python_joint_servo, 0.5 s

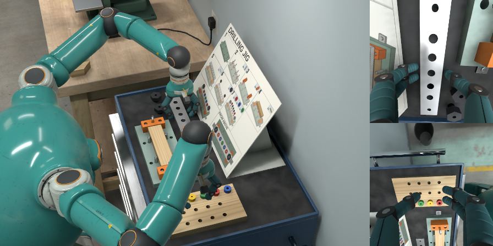R joints 113 102 -63 118 -63 104 53, 372 -334 131, 1 0 -100, -100 9 -1, 43, tips 0 -31 146, 12 30 147, -12 30 147. L joints 116 57 -81 99 -76 87 -118, 494 113 17, 0 0 -100, -100 9 0, 50, tips 0 34 146, 12 -33 146, -12 -33 146. Torso joints 428. Base. Camera 9 -1226 1313, 25 68 -69, 93 -36 -2
right.servo_j([1.964, 1.772, -1.105, 2.068, -1.093, 1.808, 0.921])
right.gripper.move(0.043)
right.move_thumb(0.000, -0.031, 0.146)
right.move_index(0.012, 0.030, 0.147)
right.move_middle(-0.012, 0.030, 0.147)
left.servo_j([2.029, 0.999, -1.415, 1.734, -1.332, 1.526, -2.062])
left.gripper.move(0.050)
left.move_thumb(0.000, 0.034, 0.146)
left.move_index(0.012, -0.033, 0.146)
left.move_middle(-0.012, -0.033, 0.146)
torso.move(0.428)
base.move(0.000, 0.000, 0.000)

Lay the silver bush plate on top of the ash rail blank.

right.servo_j([1.964, 1.771, -1.105, 2.067, -1.093, 1.809, 0.922])
right.move_thumb(0.000, -0.030, 0.146)
left.servo_j([2.029, 0.999, -1.416, 1.734, -1.332, 1.526, -2.063])
left.gripper.move(0.027)
left.move_thumb(0.000, 0.029, 0.146)
left.move_index(0.012, -0.029, 0.147)
left.move_middle(-0.012, -0.030, 0.147)
